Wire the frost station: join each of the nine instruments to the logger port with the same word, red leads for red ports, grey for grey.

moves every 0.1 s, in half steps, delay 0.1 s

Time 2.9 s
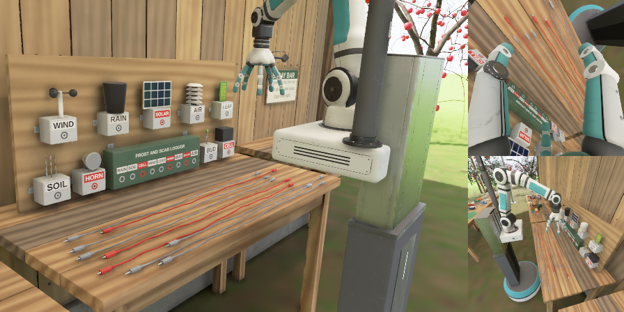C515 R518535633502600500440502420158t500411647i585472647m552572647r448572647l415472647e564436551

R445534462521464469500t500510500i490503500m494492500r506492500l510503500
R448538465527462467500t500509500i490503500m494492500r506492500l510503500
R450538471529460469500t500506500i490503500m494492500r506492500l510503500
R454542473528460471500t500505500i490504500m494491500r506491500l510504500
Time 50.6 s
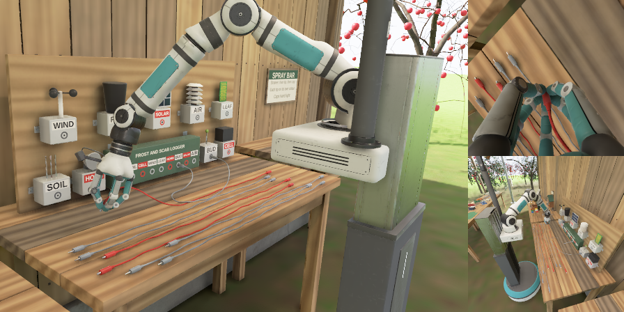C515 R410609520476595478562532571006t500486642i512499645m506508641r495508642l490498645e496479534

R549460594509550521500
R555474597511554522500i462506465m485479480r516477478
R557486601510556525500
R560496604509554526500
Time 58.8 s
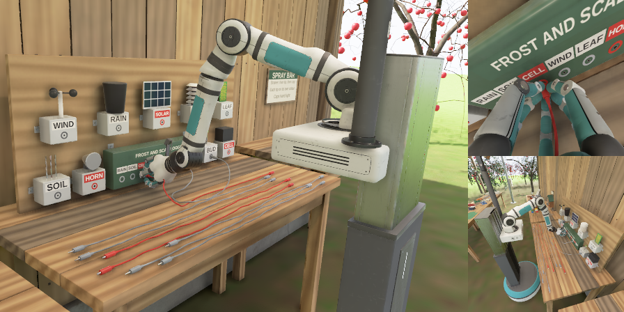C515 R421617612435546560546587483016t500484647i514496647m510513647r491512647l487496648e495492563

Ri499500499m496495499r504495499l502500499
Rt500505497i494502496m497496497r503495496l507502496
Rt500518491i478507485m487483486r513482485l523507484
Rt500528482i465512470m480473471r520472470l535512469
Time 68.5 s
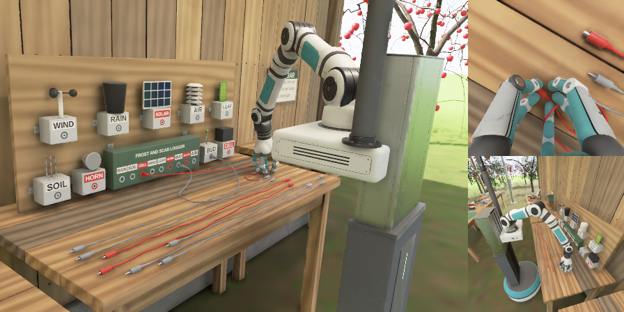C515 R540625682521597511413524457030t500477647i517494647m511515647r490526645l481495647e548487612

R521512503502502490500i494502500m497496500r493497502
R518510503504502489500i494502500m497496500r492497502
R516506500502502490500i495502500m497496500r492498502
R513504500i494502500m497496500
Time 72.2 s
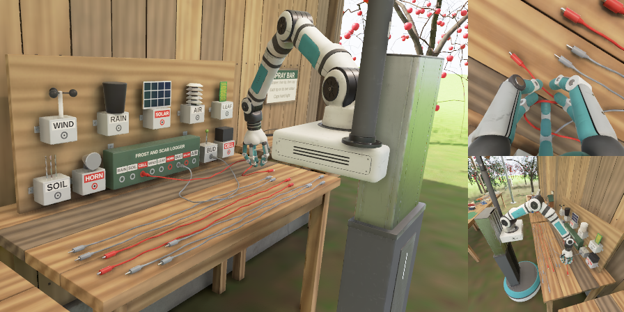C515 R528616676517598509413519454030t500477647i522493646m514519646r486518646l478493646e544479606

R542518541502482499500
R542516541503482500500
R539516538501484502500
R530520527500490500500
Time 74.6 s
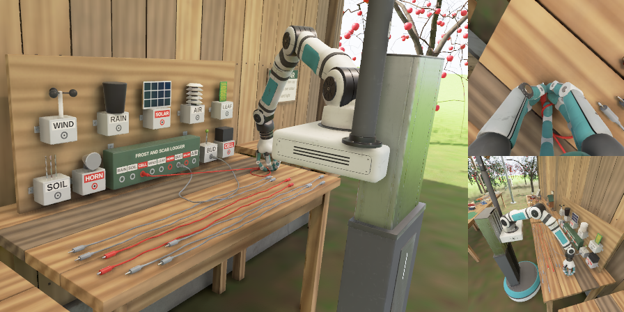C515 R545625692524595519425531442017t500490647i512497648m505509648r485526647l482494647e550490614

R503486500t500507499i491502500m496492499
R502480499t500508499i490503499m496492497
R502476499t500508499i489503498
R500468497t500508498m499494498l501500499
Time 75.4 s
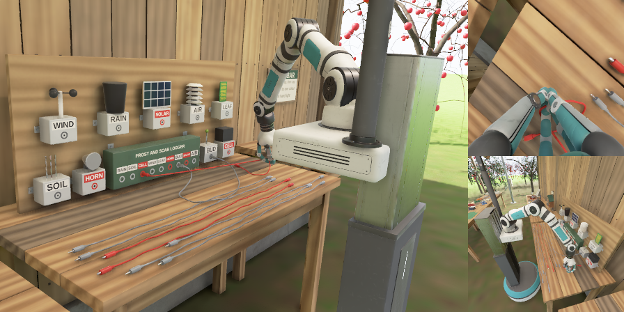C515 R545616692525595519425531442003t500498648i506506649m494507648r488514642l489498643e551484611

Rt500532474i453507457r520476477
Rt500530476i457503460m485460461r523479478l531512472
Rt500526480i458499463m489465466r526483482l528517473
R497494497500502503500t500522483i462496467m490471470r526486485l521517477
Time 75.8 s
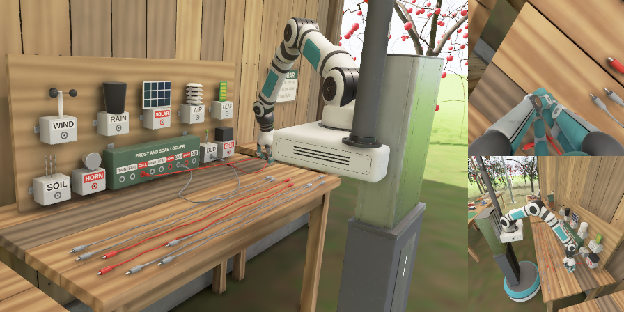C515 R545616692525595519425531442014t500508642i496519640m485497640r479504637l500491639e550484611

R476480481498502507500t500507493i478493483m498483485r522492493l511512488
R454470463495502512500t500484502i502485500m512507502r513504504l493505502
R439476452493502514500t500470504i527478508m525523508r507513509l480501506
R442492452492502512500i529478509m524526508r505515510l481503505
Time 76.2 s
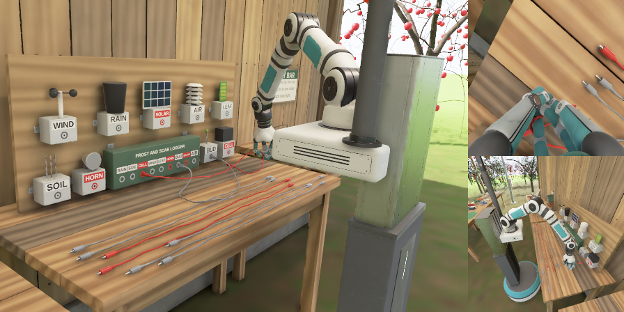C515 R538612687519597516422525442010t500504642i497517639m486495638r479501636l495485642e549480609

R461508465492500506500t500477506i522484506l488506503
R480516483494498502500t500490502i509489502m514515505l494504502
R492512494t500497500m509503501r502504501l497502501
R497504497
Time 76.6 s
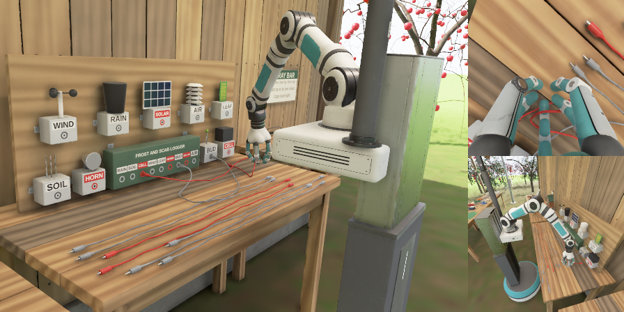C515 R530614680515598512422519441028t500478648i522495647m509519646r484516646l479492647e546479607

hold
hold
hold
hold
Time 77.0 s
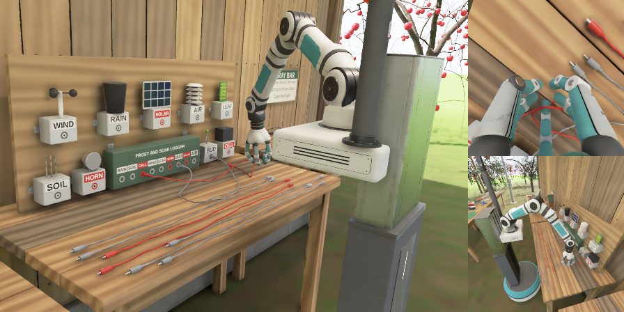C515 R530615680515598512422519441030t500477647i522493647m514518646r486519646l478492647e546479607

hold
R487482485
R474466469503502500500
R459466454
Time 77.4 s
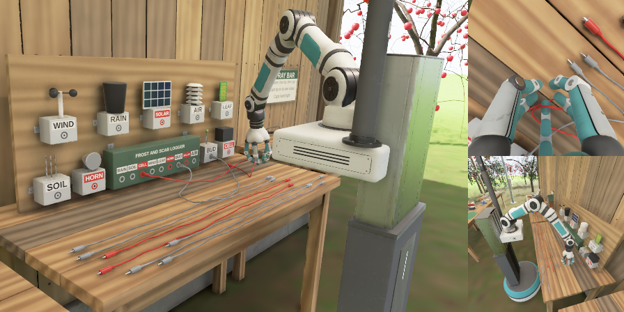C515 R528612678515598512421519441030t500477647i522493647m514518646r486519646l478492647e545478606

R449478441501502502500
R448490444500500500500
R459498454496496498500
R476508471
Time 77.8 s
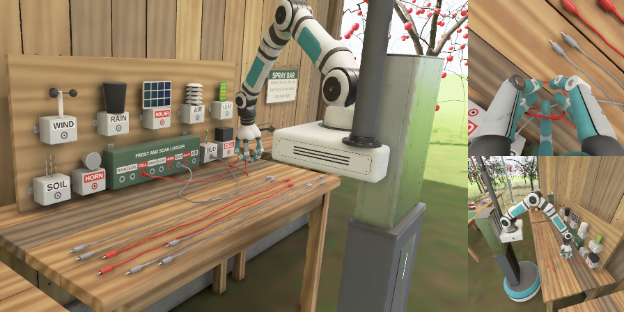C515 R517609667515598513421520442030t500477647i522493647m514518646r486519646l478492647e541472599

R490516485
R499514493
R502506496
hold
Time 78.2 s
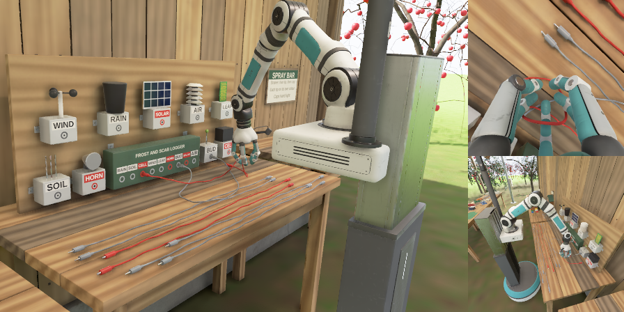C515 R515612664515598512422519441030t500477647i522493647m514518646r486519646l478492647e538473599

hold
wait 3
R520504515498500504500
R538512531497500505500
R540514529
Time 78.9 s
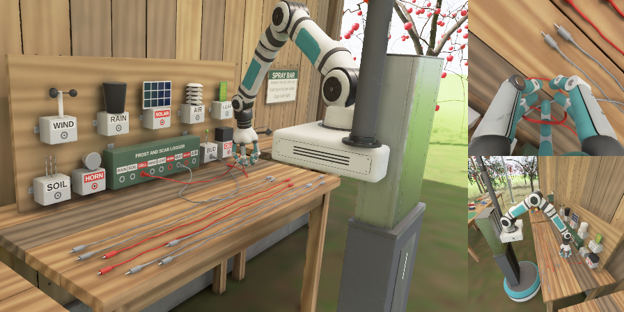C515 R516612665514598511422518440030t500477646i522493647m514518646r486519646l478492647e539473600

R520506515
hold
hold
hold
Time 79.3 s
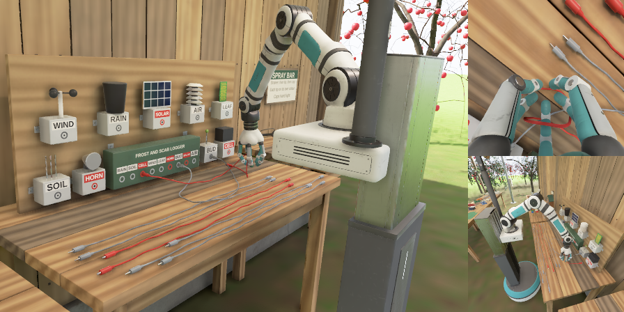C515 R521614669513599510422516440030t500477647i522493647m514518646r486519646l478492647e542475603

R502498499
Rt500498500i502500500m501502500r499501500l499500500
R502494499t500494500i505499500m503505500r497504500l495499500
R502490499t500498500i502500500m501502500r500501500l499500500
Rt500497500i504499500m502503500r498503500l496499500
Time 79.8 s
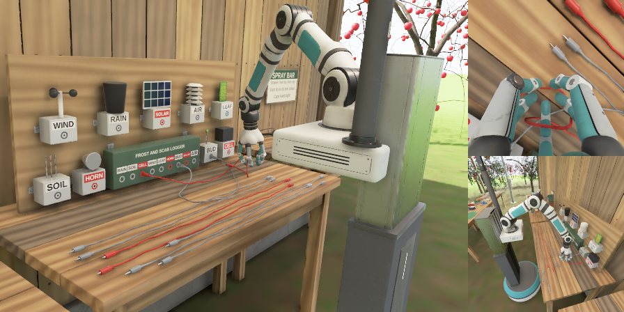C515 R521614669513599510422516440035t500474647i524492647m515521646r485520646l476492647e542475602

Rt500495500i506498500m503505500r497505500l494498500
Rt500491500i509497500m505507500r495508500l491497500
Rt500489500i510497500m506509500r494509500l490497500
Rt500489500i511496500m507510500r493510500l489497500
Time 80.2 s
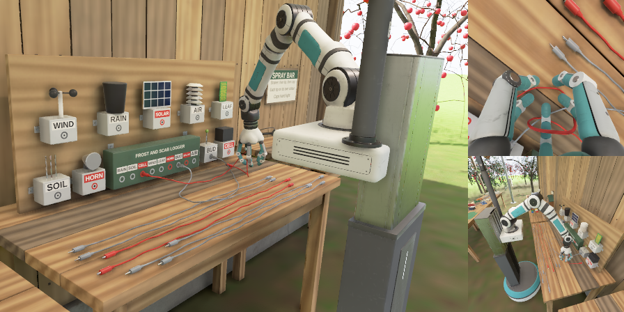C515 R521613669513599510422516440049t500467647i531490647m519526646r481526646l469490647e542474602

Rt500489500i511496500m507510500r493510500l489496500
Rt500489500i512496500m507510500r493510500l488496500
Rt500489500i511496500m507510500r493510500l488496500
Rt500489500i511496500m507510500r493509500l489496500
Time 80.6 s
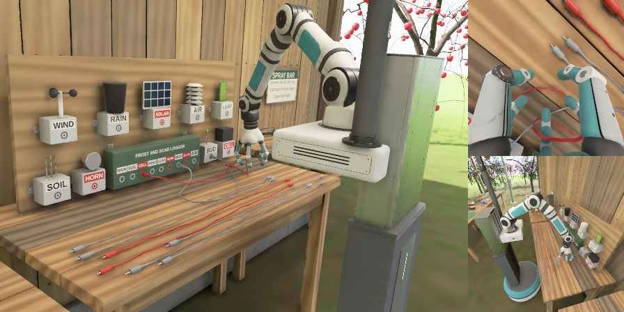C515 R521613669513599510422516440077t500453647i544486647m527537646r473538646l456486647e542474602

Rt500489500i511496500m507510500r493509500l489496500
Rt500489500i511497500m507509500r493509500l489497500
hold
hold
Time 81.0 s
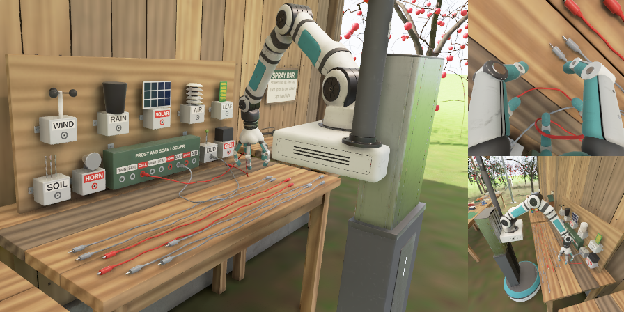C515 R521613669513599510422516440104t500439647i557481647m535549647r465548646l443481647e542474602

hold
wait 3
R496488498t500497500i504499500m502503500r498503500l497499500
R490478498t500494500i506498500m504505500r496505500l494498500
R485468497502500499500
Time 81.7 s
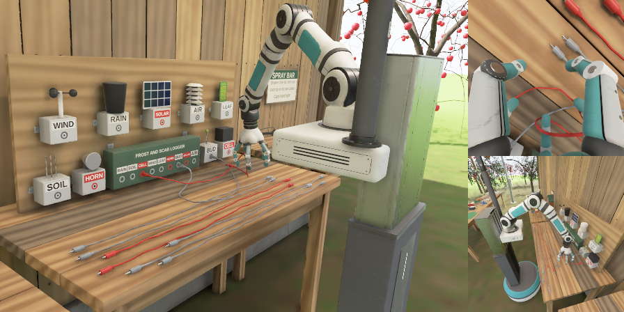C515 R521612669513599510422516440110t500437647i560481647m537551646r463551646l440481647e542474602

R483464498m502503500
R485458497502500499500
R486454499
R489452499502500499500
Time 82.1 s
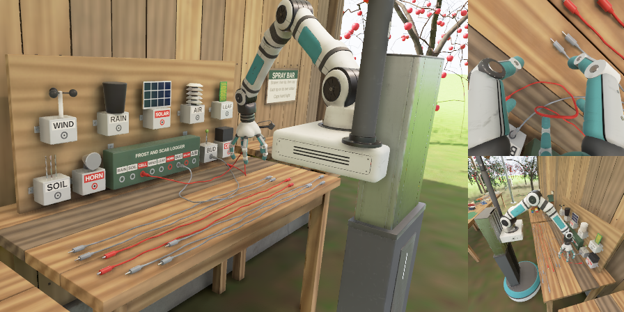C515 R517605669514598511422518440121t500432647i565479647m540555647r460555646l435479647e541470599

R493450498
R497452497502500499500
R500454497
R502462499
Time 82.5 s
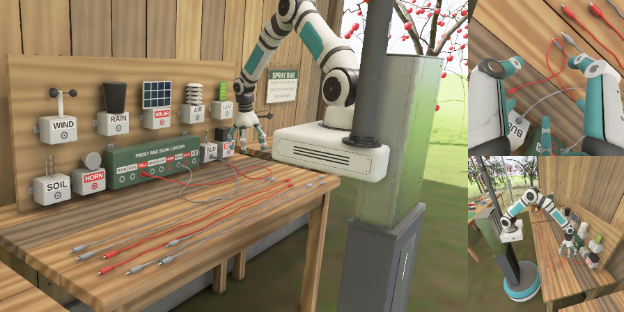C515 R516595669514598512422519441121t500431647i565479647m540555647r460555646l435479647e542465594

R504472499
R504486499
hold
hold
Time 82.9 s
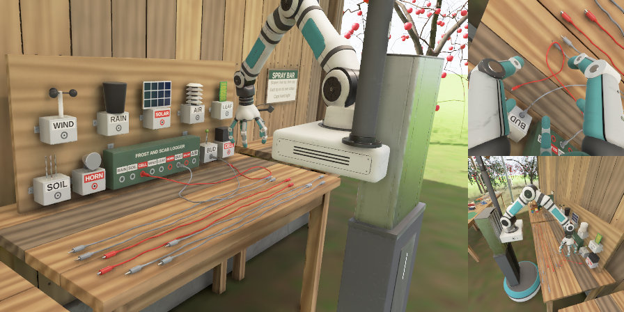C515 R516589669515598512422519441121t500431647i565479647m540555647r460555646l435479647e543462592

hold
hold
R491502520503484500500t500506500i497501500m498497500r502497500l503501500
R482508544507466502500t500510500i494502500m496494500r505494500l506502500
R480516548509452498500t500512500i491503500m494492500r506492500l509503500
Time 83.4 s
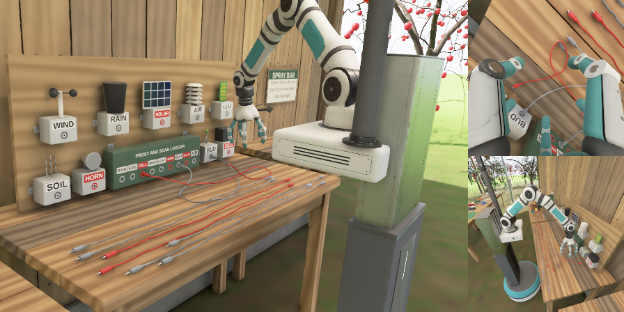C515 R514589672513598515427520435117t500434647i564479647m540554647r461554646l436480647e543463593

R480522542512444495500i490503500m493491500r507491500l510503500
R479526538514440491500t500505500i489503500m493491500r507491500l511503500
R481528537514440491500t500503500i489503500m493491500r507490500l511503500
R480532535512440490500t500505500i489504500m493490500r507490500l511503500
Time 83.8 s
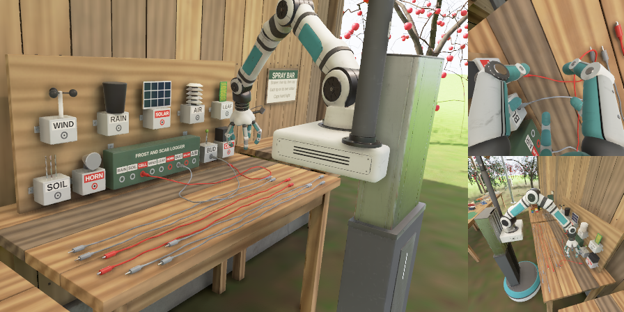C515 R510595682509596527461529412093t500445647i552483647m532544647r469544646l448483647e541468596

R481534534514442489500t500507500i494502500m497496500r503496500l510503500
R480536532514444489500t500510500i495502500m497496500r503496500l505502500
R481536531510450490500t500505500i496501500m498497500l504501500
R483534527506470495500t500505500
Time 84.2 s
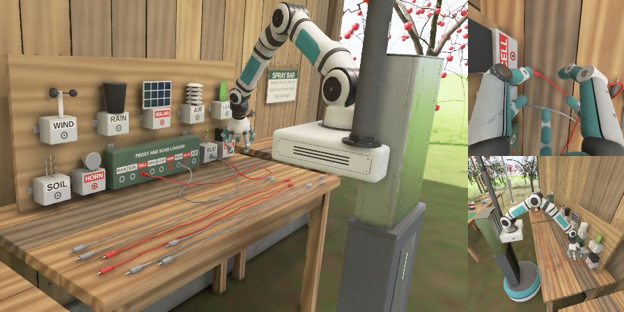C515 R505603690503592538504538408076t500454647i544486647m527537647r473537646l457486647e538474600

R488526523504488499500t500506498i490503497m494492498r506492498l511504497
R493514511t500501500i498501500m499499500r501499500l502501500
Rt500503500i497501500m498498500r502498500l503501500
Rt500505501i496501501m498497501r502497501l503501501
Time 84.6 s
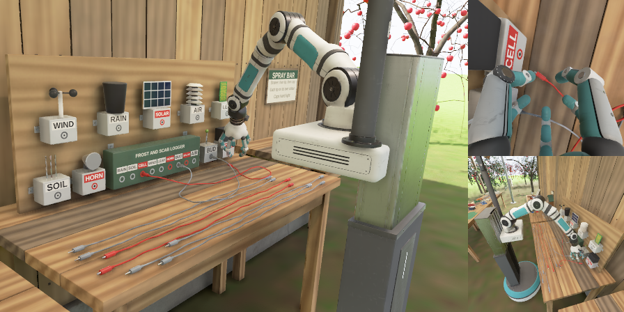C515 R502608695501591541514540409065t500458646i538488646m523532646r477532646l463488646e537480604

Rt500509500i492503500m495493500r504494500l508503500
Rt500511500i490503500m494491500r506491500l510503500
Rt500510500i495502500m496494500r506492500l505502500
Rt500505500i495502500m497496500r503496500l505502500
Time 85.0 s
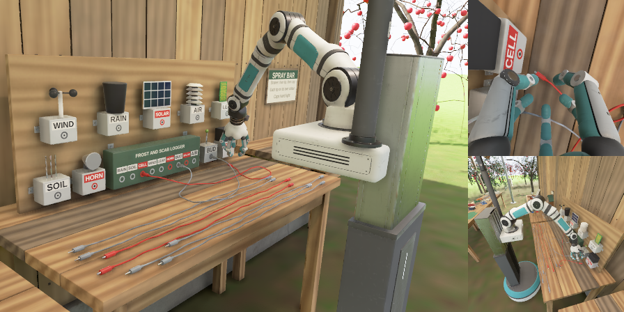C515 R502608694501591541514540409048t500468646i530490647m519526647r481526646l471490647e537480604

Rt500502500r501498500l502501500
Rt500512495i482506492m489485492r510486492l519506492
Rt500501500i499500500m499499500r501499500l501500500
Rt500505498i493502497m496494497r504494497l507502497
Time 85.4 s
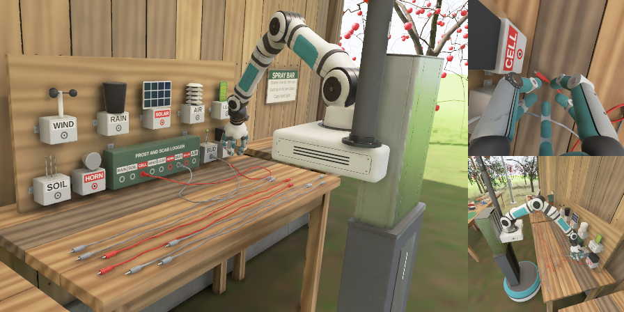C515 R502608694501591541514540409027t500477644i520494644m512517644r487517643l481494644e537480603

Rt500495503i507498504m504506504r496506504l493497504
Rl495498502
Ri505498502
hold
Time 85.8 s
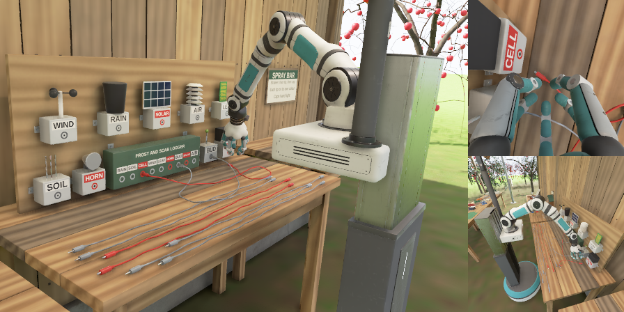C515 R502608694501591541514540409036t500474647i524492646m515521646r485521646l476492646e537480603

hold
R503532500503500497500t500505500i496501500m498497500r502497500l503501500
R506564501506500495500t500506500m497495500r503496500l504502500
R504568499t500506499r503495499l504502500
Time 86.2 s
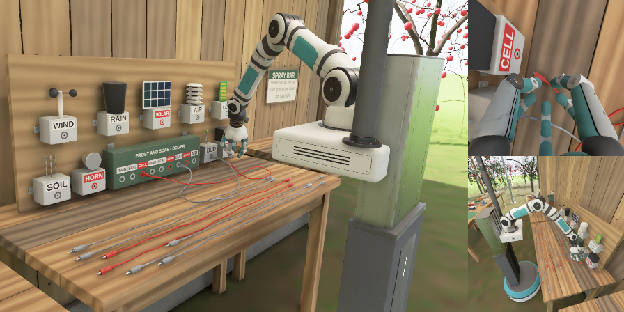C515 R503613694502591542514541410034t500475647i524492646m515521647r485521647l476492647e536482604

R503550500t500506500i495502500m496495500r503495500l505502500
R503536500t500506500m496495500r503496500l505501500
R502526499t500505500i495502500m496495500r503496500l505501500
R500518497t500506500i495502500m496495500r503496500l505501500
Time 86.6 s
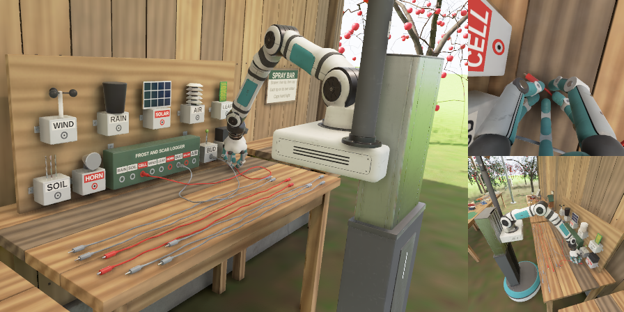C515 R503624695503590543515542410020t500483647i519494647m511515647r489516647l481494647e534491608

R500510497t500506500i495502500m496495499r503496500l505502500
R502506499t500506500i495502500m496494499r503496500l505502500
R504504499t500506499i495502500m496495499r503496500l505502500
R515502506t500506500i495501500m497495500r503497501l506502500
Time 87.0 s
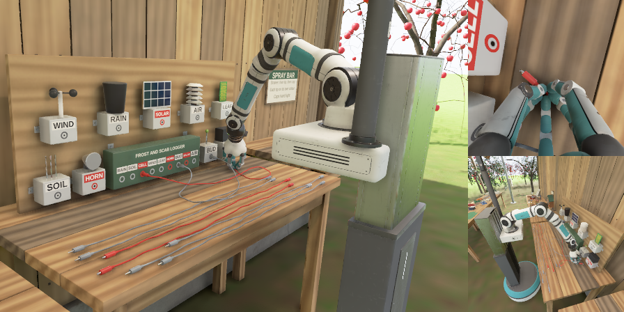C515 R503626695503590543515542411006t500490647i514496647m507509647r492510646l486496647e534493608

R529502513t500506499i494502499m496495502r503497500l506502499
R536502515t500507499i493502499m496494501r504496501l508502500
R537502513t500509499i491503501m496494500r506495502l510503501
R537504513i490503500m499498499r507494500l511504499
